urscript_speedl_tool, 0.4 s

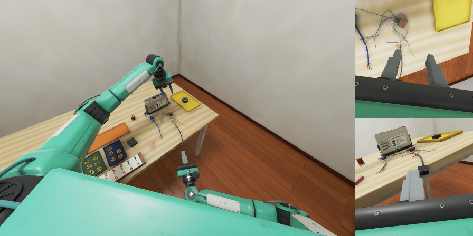R 35 662 306, -19 -6 98, 97 10 20, 0. L -60 460 621, 25 96 10, 93 -27 25, 43. Camera 684, 0 75 66, 100 0 0

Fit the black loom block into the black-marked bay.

speedl(in_tool([-0.036, 0.025, -0.027, -0.16, -0.08, -0.09]), a=5) # right
rq_move(254) # right
speedl(in_tool([0.000, 0.000, 0.000, 0.00, 0.00, 0.00]), a=5) # left
rq_move(155) # left
